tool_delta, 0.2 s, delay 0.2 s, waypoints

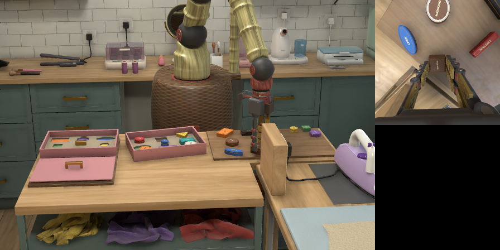R 252 785 1974, -1 100 1, 63 0 78, 41. Camera 829, 0 34 94, 100 1 0

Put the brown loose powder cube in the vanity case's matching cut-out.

R500500500500500500494
